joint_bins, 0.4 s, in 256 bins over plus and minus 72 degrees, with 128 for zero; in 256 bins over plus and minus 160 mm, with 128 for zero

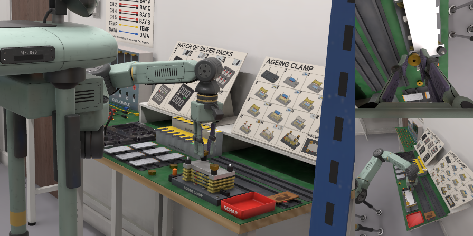R joints -57 103 74 116 70 98 42, 635 -29 912, 0 0 -100, -97 25 0, 24. Torso joints 583. Base. Camera -547 -1298 1424, 63 74 -23, 77 -64 4

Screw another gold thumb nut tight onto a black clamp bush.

128 129 128 128 128 127 219 36 128 128 128 128
